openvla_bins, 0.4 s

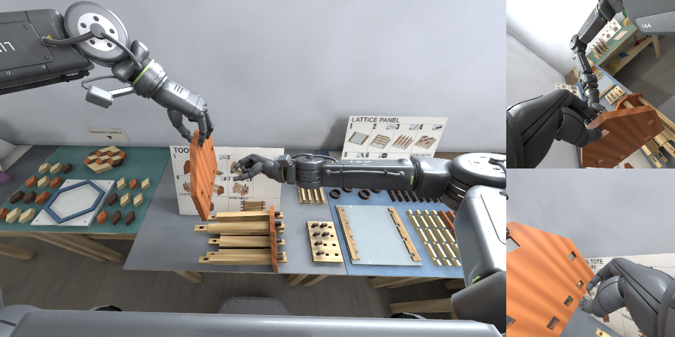R -50 16 519, -89 46 7, -30 -68 67, 8, tips 13 25 105, 13 54 106, 5 36 62, -9 34 55, -18 33 49. L -120 -64 391, 0 63 78, -100 -1 1, 9, tips 12 -27 105, 19 -48 106, 5 -48 106, -8 -34 49, -17 -32 45. Base. Camera 737, 0 -63 -78

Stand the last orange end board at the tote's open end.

129 128 128 128 128 128 57 128 121 130 128 138 130 127 129 137 128 128 128 128 128 128 129 128 128 128 128 128 0 128 128 128 128 128 128 128 128 128 128 128 128 128 128 128 128 128 128
